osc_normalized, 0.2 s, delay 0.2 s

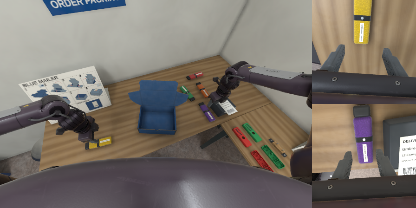R 530 -375 119, 0 1 -100, 35 -94 0, 44. L 317 324 146, 4 0 -100, 97 23 4, 69. Base. Head 0 57. Camera 124 0 757, 54 0 -84, 0 -100 0

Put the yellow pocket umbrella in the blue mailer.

[-0.001, 0.003, 0.002, 0.000, 0.000, 0.000, 0.21, -0.036, 0.076, -0.056, -0.001, 0.027, 0.021, -0.31, 0.000, 0.000, 0.000, 0.000, 0.000]
